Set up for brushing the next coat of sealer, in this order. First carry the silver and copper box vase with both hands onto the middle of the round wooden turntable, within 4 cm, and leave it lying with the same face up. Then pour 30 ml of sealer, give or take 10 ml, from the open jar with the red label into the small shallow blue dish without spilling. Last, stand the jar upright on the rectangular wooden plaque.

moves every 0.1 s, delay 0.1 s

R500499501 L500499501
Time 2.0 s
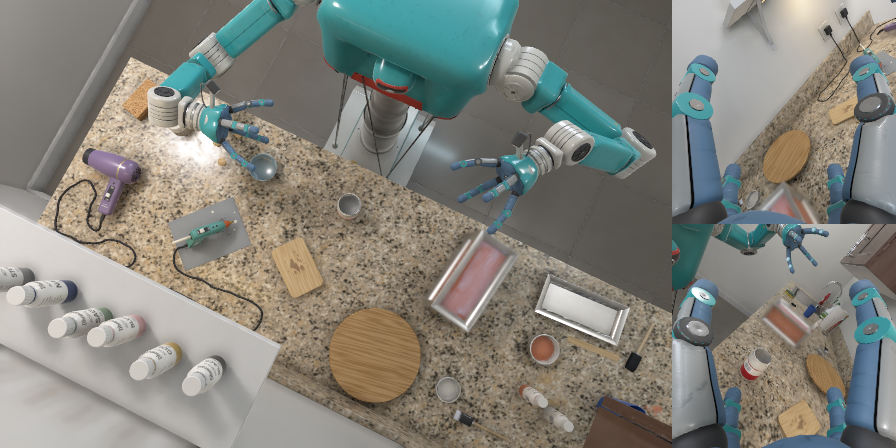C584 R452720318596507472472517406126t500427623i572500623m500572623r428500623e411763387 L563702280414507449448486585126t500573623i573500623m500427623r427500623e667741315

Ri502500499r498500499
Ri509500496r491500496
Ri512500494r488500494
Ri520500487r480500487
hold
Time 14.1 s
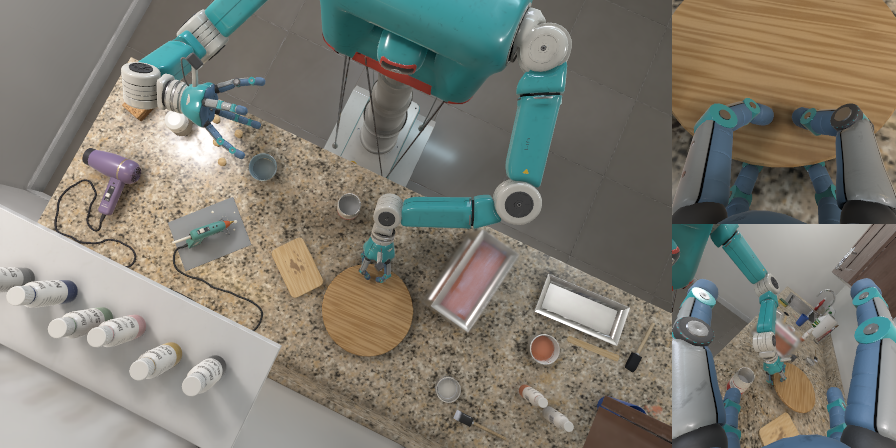C584 R452694318596507472472517406126t500427623i573500623m500572623r427500623e413737386 L520787242488567427422448465028t500519621i521500621m500477622r478500622e596729284

Lt500502500i502500500m500499500r499500500
Lt500504500i504500500m500498499r498500499
Lm500499499
hold
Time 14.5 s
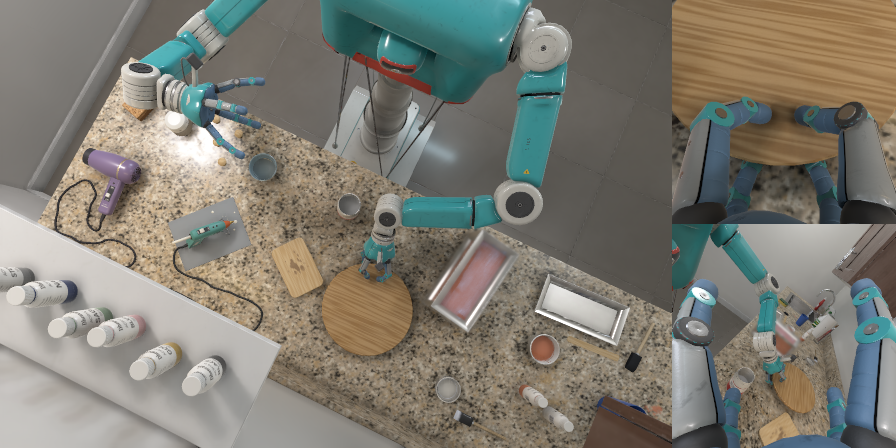C584 R452694318596507472472517406126t500427623i573500623m500572623r427500623e413737386 L520788242488569429422449464034t500522621i524500620m500474622r475500623e596729284

Lt500501500i501500501
L501500503i501500501
L502499509
L503497516
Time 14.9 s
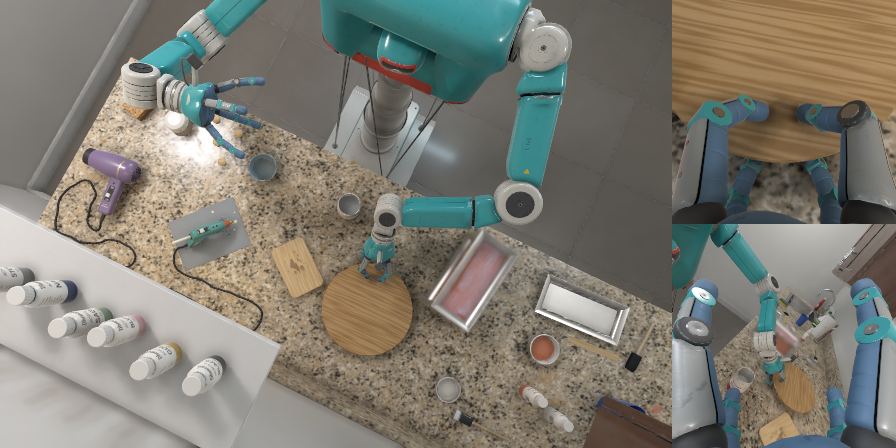C584 R452694318596507472472517406126t500427623i573500623m500572623r427500623e413737386 L520788243488570430422450463036t500524621i526500621m500474622r474500622e596729284

L505489522
L506478524500499500500t500501501m500499501r498500501
L507465520500497500500t500503502i501500501m500498501r497500501
L510457515500493500500t500504502i502500501m500497501r497500501e504479493
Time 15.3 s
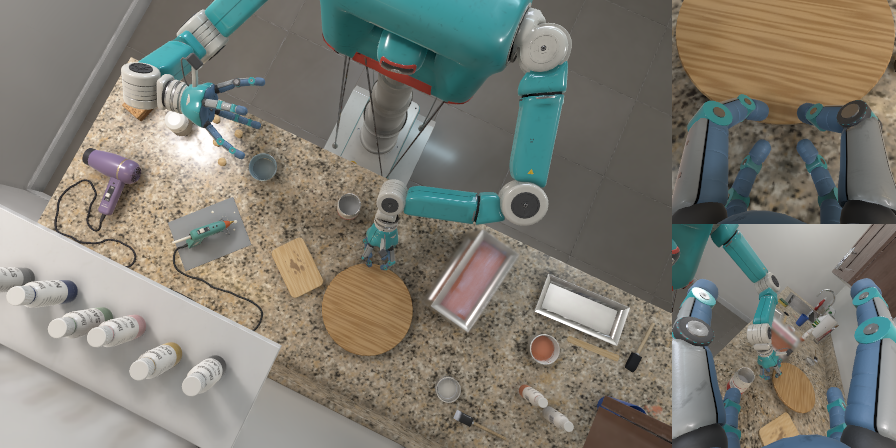C584 R452694318596507472472517406126t500427623i573500623m500572623r427500623e413737386 L522784251489571430422450462037t500524621i526500621m500474622r474500622e598728283

L515462511501488500500t500504501i503500501e500480494
L520473507501484500500i502500501r498500500e499477494
L524480506501482500500e498474494
L526483505501481500500t500501500e499474495
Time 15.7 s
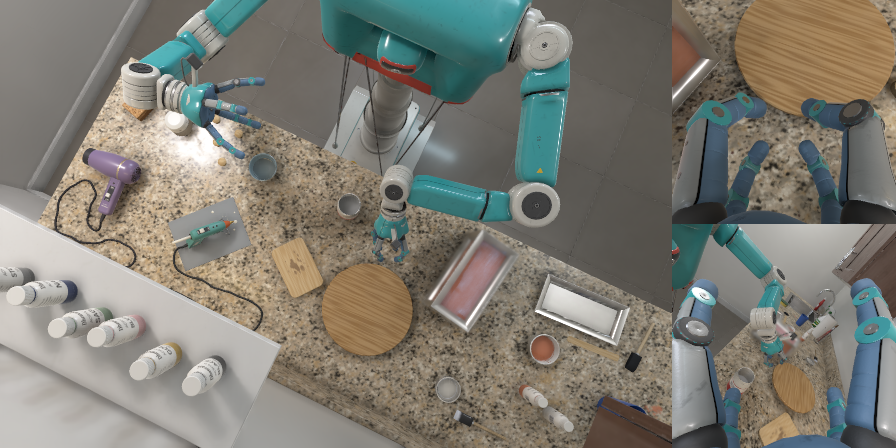C584 R452694318596507473472517406126t500427623i573500623m500572623r427500623e413737385 L528769256500571430429451450044t500528623i529500623m500471623r471500623e599719280

L527487506501481500500e501475496
L529489506500482500500e503475497
L531492507501482500500e505477498
L531493507501482500500e505478499
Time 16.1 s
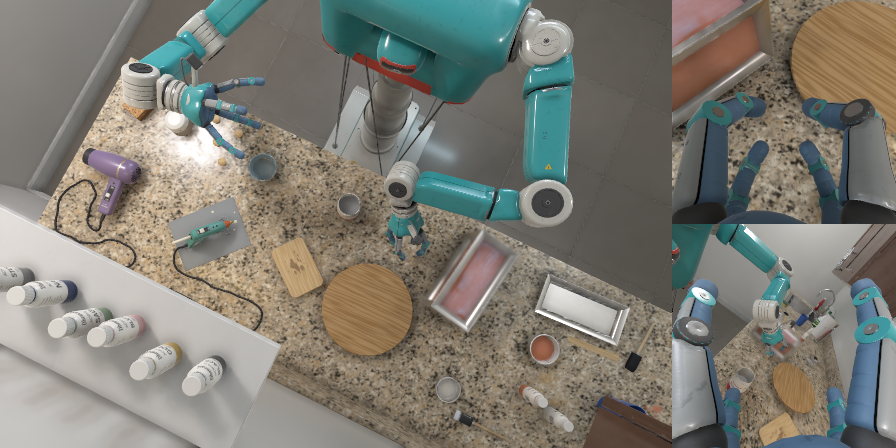C584 R451694318596507472472517406126t500427623i573500623m500572623r427500623e413737385 L542763258520572433448451431045t500529623i529500623m500471623r470500623e600708279

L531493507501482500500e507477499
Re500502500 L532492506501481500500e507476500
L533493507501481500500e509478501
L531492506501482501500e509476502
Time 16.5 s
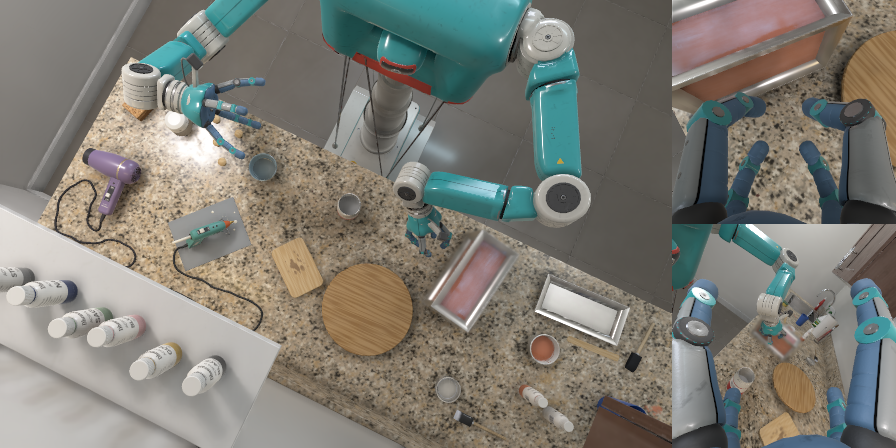C584 R452694318596507473472517406126t500427623i573500623m500572623r427500623e413738386 L554761261535573441466452419045t500529623i529500623m500471623r470500623e603698278

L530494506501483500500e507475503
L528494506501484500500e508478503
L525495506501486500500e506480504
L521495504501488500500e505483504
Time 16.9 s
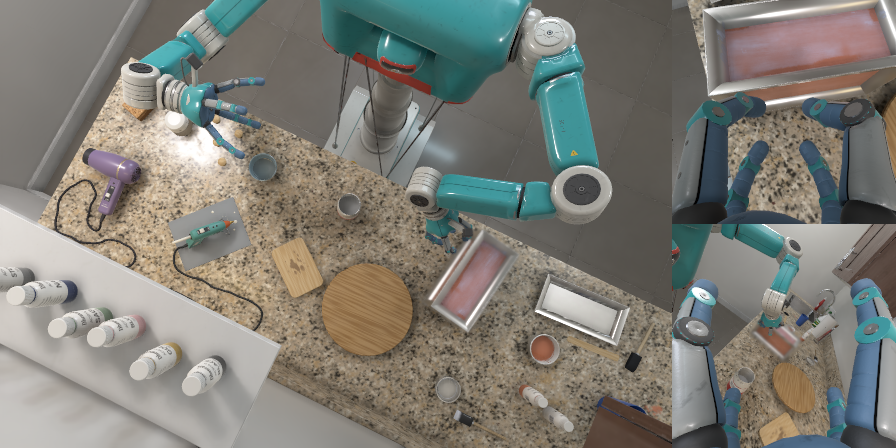C584 R451694318596507472472517406126t500427623i573500623m500572623r427500623e413737386 L569758264549574454490452413045t500529623i529500623m500471623r470500623e607688280

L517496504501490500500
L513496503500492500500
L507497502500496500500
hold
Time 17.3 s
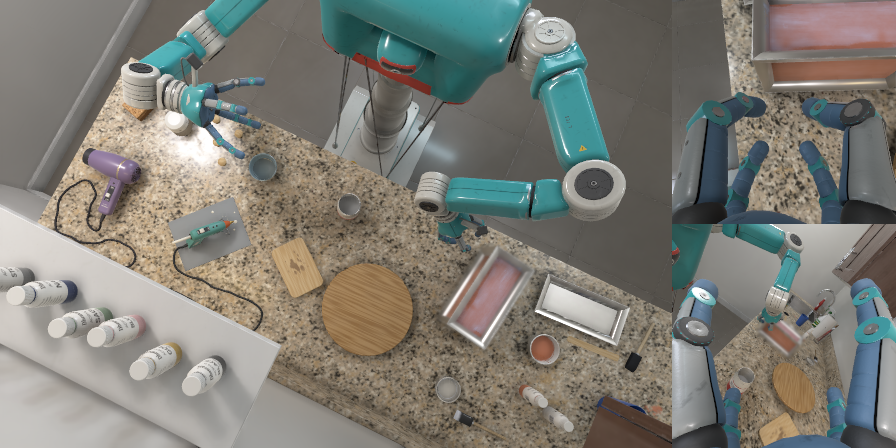C584 R452694318596507472472517406126t500427623i573500623m500572623r427500623e413738385 L575757265555574461501453412045t500529623i529500623m500471623r470500623e610683281

hold
hold
L507499493
L515499484
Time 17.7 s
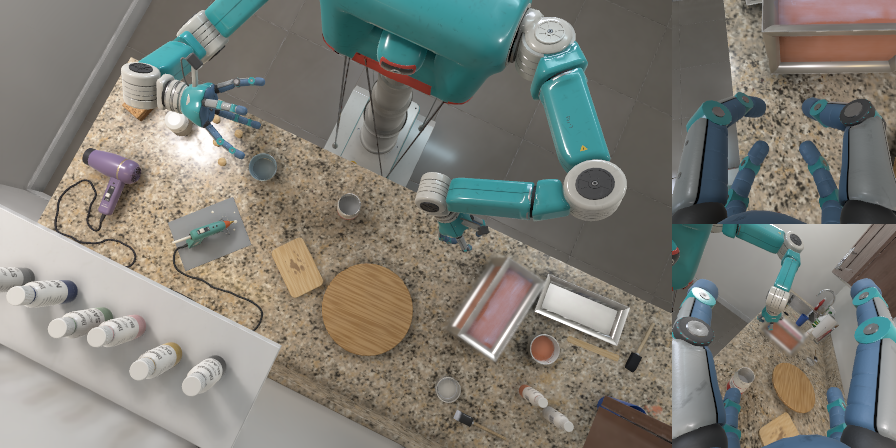C584 R452694318596507472472517406126t500427623i573500623m500572623r427500623e413738385 L576757265555574462502453412045t500529623i529500623m500471623r470500623e610683281

L521498477
L523498474
L522498475500499500500
L519498478
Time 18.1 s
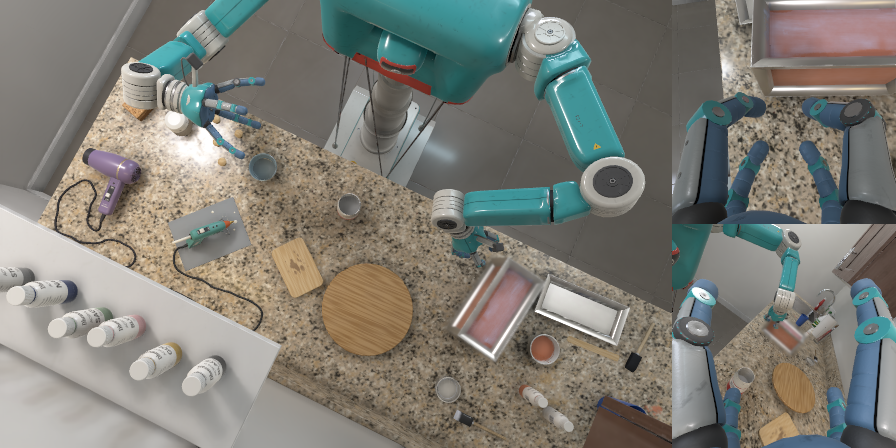C584 R452694318596507472472517406126t500427623i573500623m500572623r427500623e413738385 L583757256555574462502453412045t500529623i529500623m500471623r470500623e618683282

L516498482
L513498486
L508498492
hold
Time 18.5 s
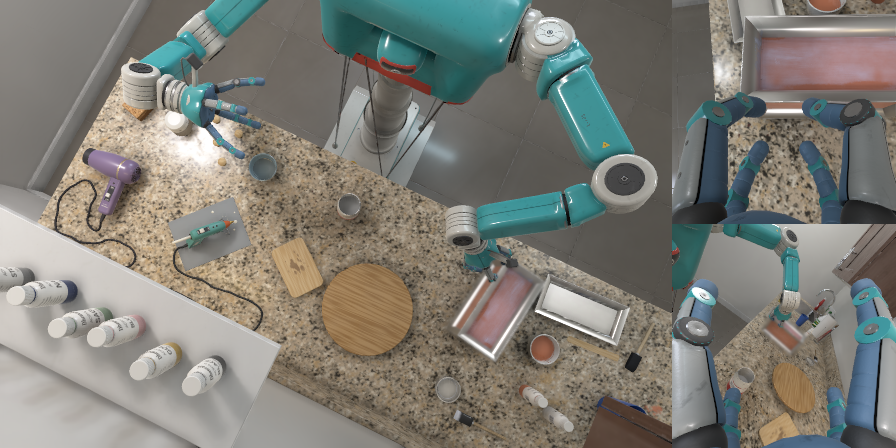C584 R452694318596507472472517406126t500427623i573500623m500572623r427500623e413738385 L591757247556574463503453412045t500529623i529500623m500471623r470500623e623683284

hold
hold
L507506496
L513513491e504504500
L517518489
